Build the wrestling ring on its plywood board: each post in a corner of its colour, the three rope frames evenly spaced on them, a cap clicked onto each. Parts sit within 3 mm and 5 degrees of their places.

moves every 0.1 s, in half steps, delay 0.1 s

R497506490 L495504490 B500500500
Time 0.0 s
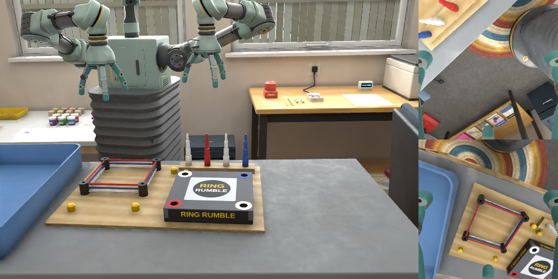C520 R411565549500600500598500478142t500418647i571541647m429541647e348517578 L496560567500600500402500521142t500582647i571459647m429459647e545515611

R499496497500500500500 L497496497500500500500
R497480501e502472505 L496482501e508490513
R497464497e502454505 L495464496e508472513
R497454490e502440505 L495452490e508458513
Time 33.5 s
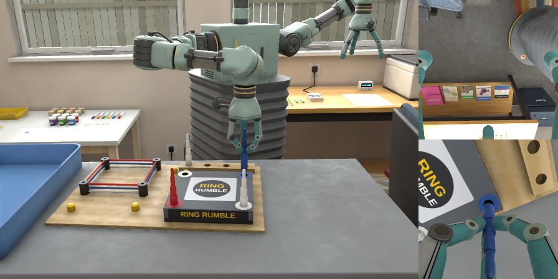C520 R521596497500600500587500549011t500487647i513507646m488507647e449534517 L642548618500600500411500454142t500582647i571459647m429459647e650499683

hold
R498508499
R499522497
R501536498
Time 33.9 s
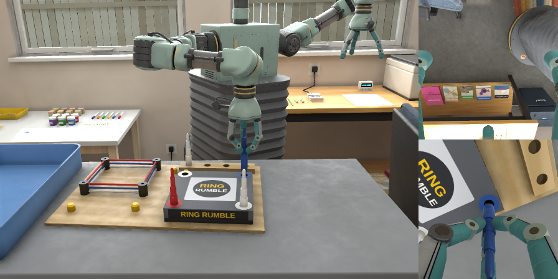C520 R521596497500600499587500549011t500488647i513507646m489507647e449534517 L642548618500600500411500454142t500582647i571459647m429459647e650499683

R501548498
R498548499
R497544501
R497532501
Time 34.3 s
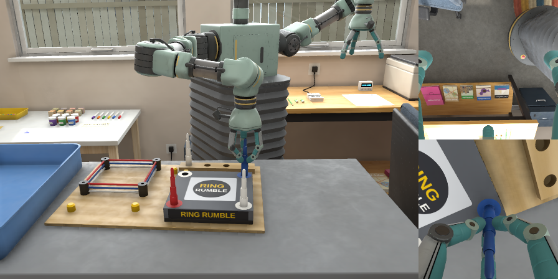C520 R521604496500600500587500549011t500488647i513507646m489507647e450538517 L642548618500600500411500454142t500582647i571459647m429459647e650499683

R498520499
hold
hold
hold
Rt500505497i493496496m507496496
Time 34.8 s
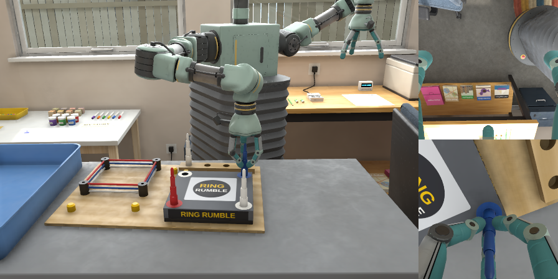C520 R521607496500600499587500549013t500487647i513507647m488507647e450540517 L642548618500600500411500454142t500582647i571459647m429459647e650499683

Rt500501500i499499500m501499500
Rt500499500i501501500m499501500
Rt500497500i502501500m498501500
Rt500496500i503502500m497502500
Rt500495500i504503500m495503500
Rt500496500m496502500
Ri501501500
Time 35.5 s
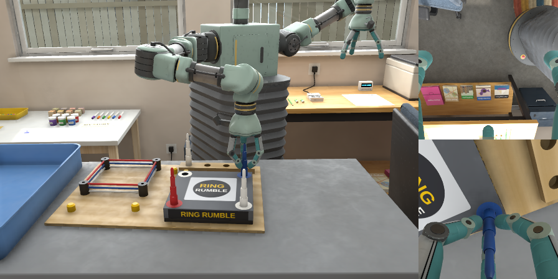C520 R521607496500600499587500549021t500482647i517509647m484509647e450540517 L642548618500600500411500454142t500582647i571459647m429459647e650499683

hold
hold
R497494501t500496500i503502500m497502500
R498472499
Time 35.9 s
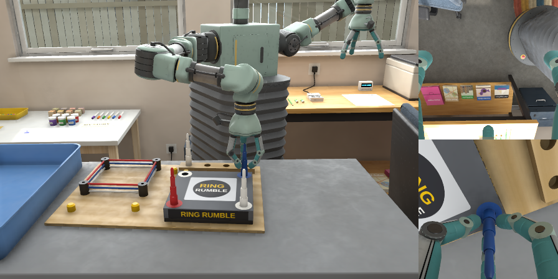C520 R521607496500600499587500549024t500481647i517510647m483510647e450540517 L642548618500600500411500454142t500582647i571459647m429459647e650499683

R498444499
R498412499
R492394506
R478390515
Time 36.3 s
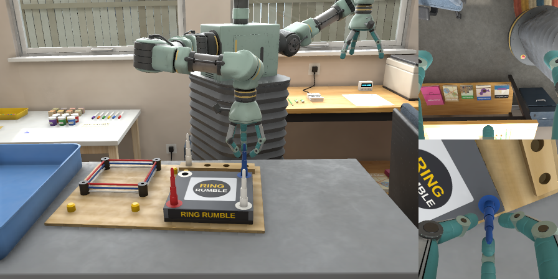C520 R521596496500600499587500549031t500477647i520512647m480512647e449535517 L642548618500600500411500454142t500582647i571459647m429459647e650499683

R455412531
R428458553
R408498569
R396522578
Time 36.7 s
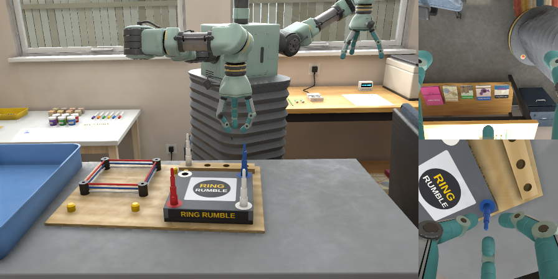C520 R513582503500600499587500549031t500477647i520512647m480512647e442527521 L643549618499600500411499454142t500582647i571459647m429459647e650499683

R396526578
R396526578
R399526577
R404524574
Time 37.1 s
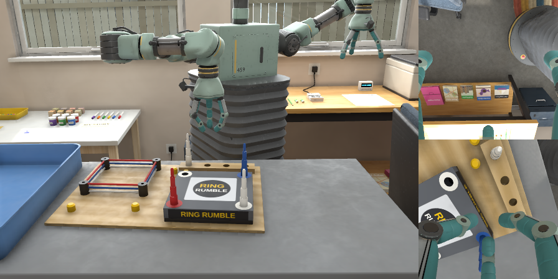C520 R492587520500600499587500549031t500477647i520512647m480512647e418533534 L642548618500600500411500454142t500582647i571459647m429459647e650499683

R415522566
R434518549
R455514531
R476508515
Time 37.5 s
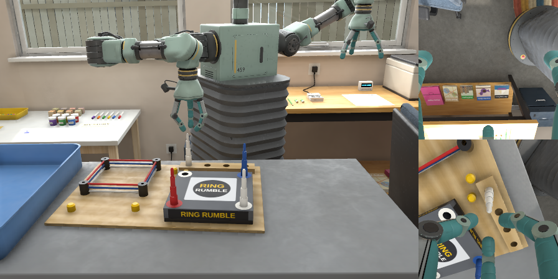C520 R480589529500600499587500549031t500477647i520512647m480512647e408536545 L642548618500600500411500454142t500582647i571459647m429459647e650499683

hold
hold
hold
hold
R496518499
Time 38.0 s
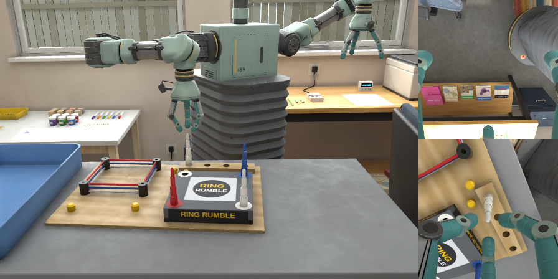C520 R478590531500600499587500549031t500477647i520512647m480512647e405537547 L643549618499600500411500454142t500582647i571459647m429459647e650499683

R496538499
R496560499
R498572499
R498572499
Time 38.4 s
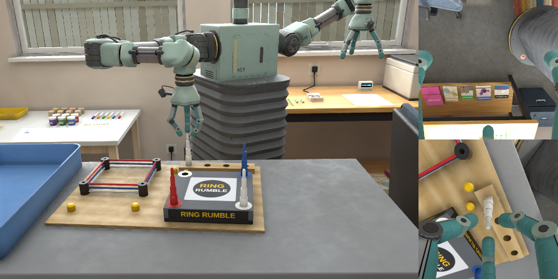C520 R478595531500600499587501549031t500477647i520512647m480512647e405538547 L642548618500600500411500454142t500582647i571459647m429459647e650499683

R498566499e535502460 Le507532524
R499552497
R498540499
hold
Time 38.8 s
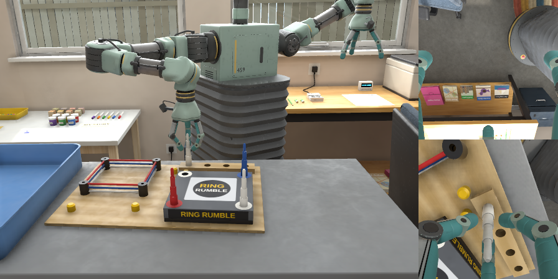C520 R478607531500600500587500549031t500477647i520512647m480512647e406540546 L642549618500600500411500454142t500582647i571459647m429459647e650499683

R498512499
hold
Rt500505500i496498500m505497500
R496502499i496497500
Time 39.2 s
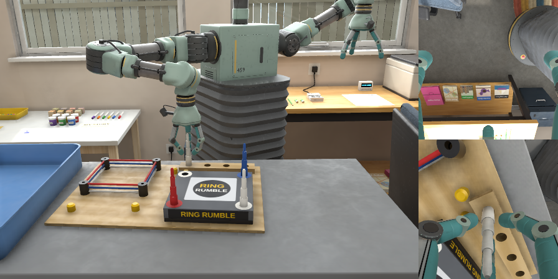C520 R478610531500600499587500549031t500477647i520512647m480512647e406541546 L642548618500600500411500454142t500582647i571459647m429459647e650499683

Rt500505500i496497500m505497500
Rt500505500i495497500m506497499
Rt500505500i495497500m506497499
Rt500505500i495498500m505497500
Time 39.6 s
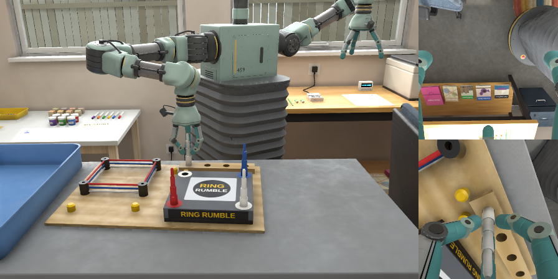C520 R478610531500600499587500549020t500482647i516509647m485509647e406541546 L642548618500600500411500454142t500582647i571459647m429459647e650499683

Rt500505500i495497500m504497500
Rt500503498i496498498m503498498
Rt500507496i490494494m509494494
Rt500512493i485491490m515491490
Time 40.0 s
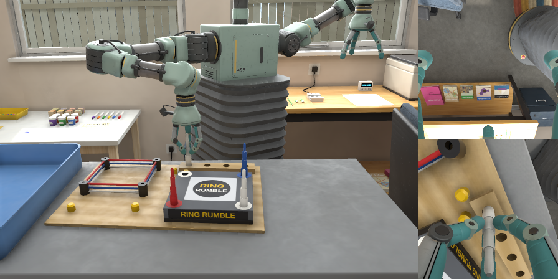C520 R478610531500600499587500549013t500486647i513508648m488507648e406541546 L642548618500600500411500454142t500582647i571459647m429459647e650499683

Rt500513493i484491489m517490489
Ri484491491m516491490
hold
hold
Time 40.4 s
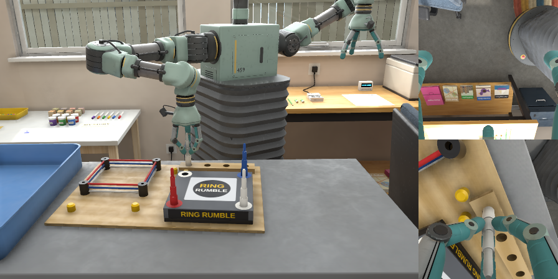C520 R478610531500600499587500549011t500487646i512507646m489506646e406541546 L642548618500600500411500454142t500582647i571459647m429459647e650499683

R498480499
R498454495
R497422484
R497410465
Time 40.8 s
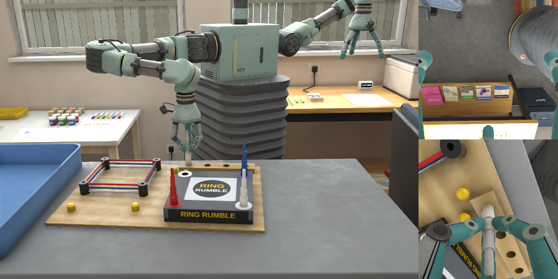C520 R478606531500600499587500549011t500487646i512507646m489506646e406540546 L642548618500600500411500454142t500582647i571459647m429459647e650499683

R496428433
R495462401502500501500
R494496385
R495514388
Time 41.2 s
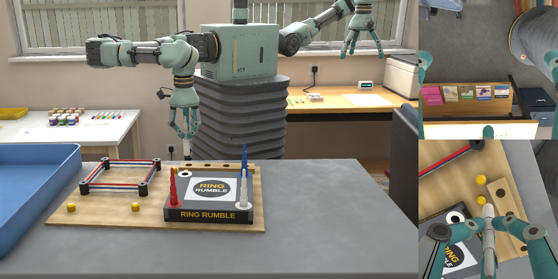C520 R478593518500600500587500549011t500487646i512507646m489506646e409536543 L642548618500600500411500454142t500582647i571459647m429459647e650499683

R496520409
R497518437e544484458
R497510465
R496506486
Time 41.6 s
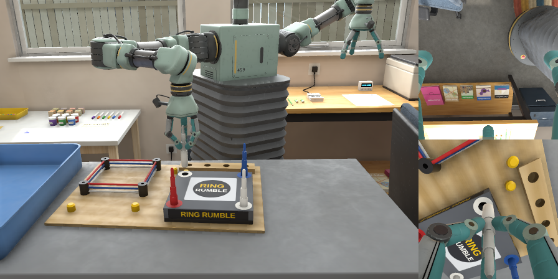C520 R477596502500600501587500549011t500487646i512507646m489506646e414536538 L642548618500600500411500454142t500582647i571459647m429459647e650499683

hold
hold
hold
R501516498
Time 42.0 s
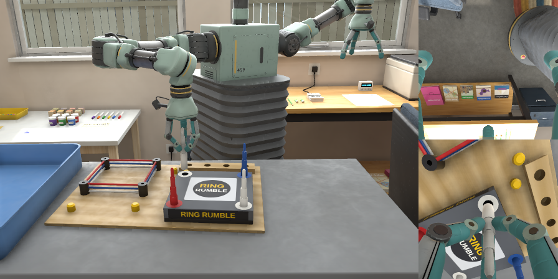C520 R477596501500600500587500549011t500487646i512507646m489506646e414536538 L642548618500600500411500454142t500582647i571459647m429459647e650499683

R501532498
R501546498
R498552499
R498548499
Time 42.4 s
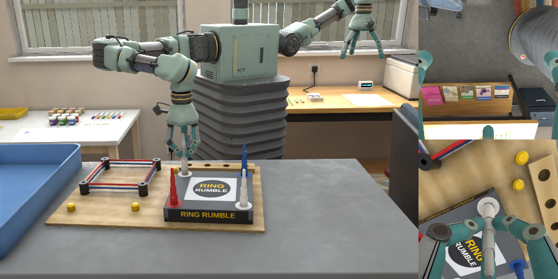C520 R477601501499600500587501549011t500487646i512507646m489506646e414537538 L642548618500600500411500454142t500582647i571459647m429459647e650499683

R498538499
R500522500
R500512500
hold
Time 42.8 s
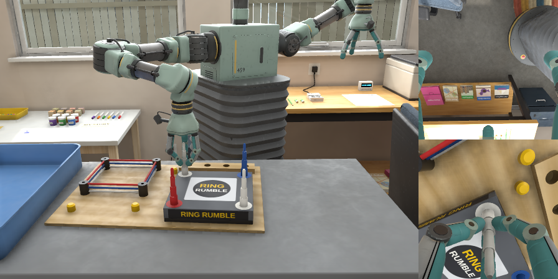C520 R478607501499600500587501549011t500487646i512507646m489506646e415539537 L642548618500600500411500454142t500582647i571459647m429459647e650499683

R498504499
hold
Rt500509496i488493493m513494493
Rt500503499i496498498m504498498
Rt500499500i501500500m499500500
Rt500498500i502501500m498501500
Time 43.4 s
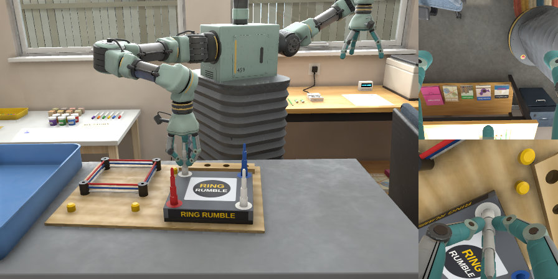C520 R478607501500600500587501549013t500486646i513507647m488507647e415539537 L642548618500600500411500454142t500582647i571459647m429459647e650499683

Rt500497500i503502500m497501500
Rt500496500i503502500m497502500
hold
Rm497502500
R498498499t500497500i503502500m496502500
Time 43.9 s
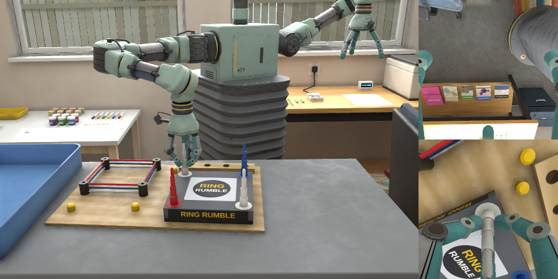C520 R478607501500600500587500549020t500482646i516509647m485509646e415539537 L642548618500600500411500454142t500582647i571459647m429459647e650499683

R498480499t500496500i504502500m496503500
R497454497t500496500i503502500
R493422495m498501500
R489406496500498500500t500496500i503502500m496502500
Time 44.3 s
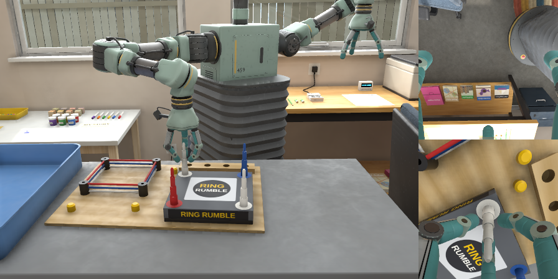C520 R477602501500600500587500549029t500478646i519511647m481511646e414538537 L642548618500600500411500454142t500582647i571459647m429459647e650499683

R485418495500488500500t500493500i506504500m493503500
R483444494502476501500
R484472492502464501500
R486486493502458501500 L495500496
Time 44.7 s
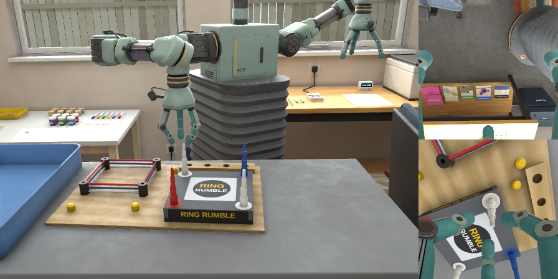C520 R475588500500600500582501557041t500471646i524514647m475514646e413534539 L642548618500600500411500454142t500582647i571459647m429459647e650499683

R486494493500456500500
R487496495500456500500
R485498495501456498500
R485498495501456498500e515478488
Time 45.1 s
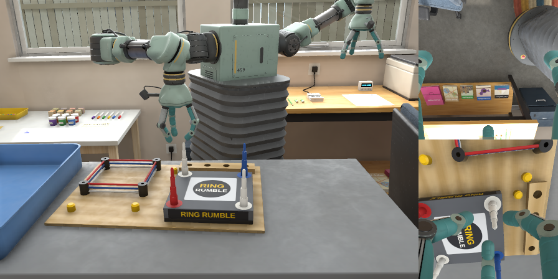C520 R473586499499600500560500580043t500470646i525515647m474515647e412533540 L642549618500600500411500454142t500582647i571459647m429459647e650499683

R484500492500456500500
R484500492500456500500
R484502492500456500500
R481502493500456500500
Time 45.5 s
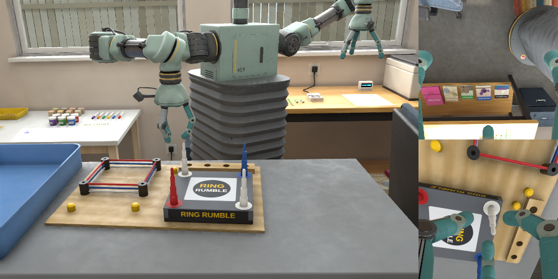C520 R470586498500600500539500592043t500470646i526515647m474515647e411532541 L642549618500600500411500454142t500582647i571459647m429459647e650499683

R481504493500454500500
R481504493500454500500
R482504491501456498500
R482504491501456498500
